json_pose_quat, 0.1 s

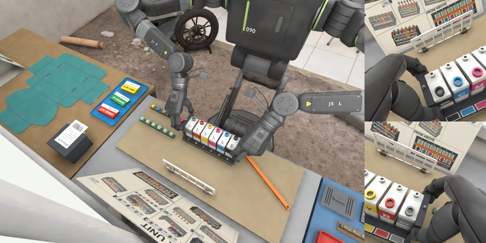R 424 -118 97, -2 31 -95, 100 -2 -3, 56, tips 16 11 124, 24 84 125, 6 81 125, -10 43 56, -22 41 51. L 425 99 97, -3 -30 -95, -100 2 3, 56, tips 16 -11 124, 24 -79 125, 6 -83 125, -10 -43 56, -22 -42 51. Base. Camera 787 156 772, -44 -35 -83, -53 84 -8
{"right": {"position": [0.424, -0.118, 0.097], "rotation": [0.120, -0.707, -0.689, -0.103], "gripper": 0.056, "thumb": [0.016, 0.011, 0.124], "index": [0.024, 0.084, 0.125], "middle": [0.006, 0.081, 0.125], "ring": [-0.010, 0.043, 0.056], "little": [-0.022, 0.041, 0.051]}, "left": {"position": [0.425, 0.099, 0.097], "rotation": [0.119, 0.692, -0.705, 0.096], "gripper": 0.056, "thumb": [0.016, -0.011, 0.124], "index": [0.024, -0.079, 0.125], "middle": [0.006, -0.083, 0.125], "ring": [-0.010, -0.043, 0.056], "little": [-0.022, -0.042, 0.051]}, "base": [0.000, 0.000, 0.000]}

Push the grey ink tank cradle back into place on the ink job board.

{"right": {"position": [0.423, -0.119, 0.095], "rotation": [0.120, -0.703, -0.692, -0.108], "gripper": 0.041, "thumb": [0.014, 0.034, 0.120], "index": [0.022, 0.067, 0.123], "middle": [0.007, 0.069, 0.123], "ring": [-0.011, 0.042, 0.056]}, "left": {"position": [0.425, 0.099, 0.095], "rotation": [0.114, 0.694, -0.703, 0.104], "gripper": 0.041, "thumb": [0.019, -0.038, 0.120], "index": [0.022, -0.069, 0.123], "middle": [0.006, -0.068, 0.121], "little": [-0.021, -0.042, 0.051]}}
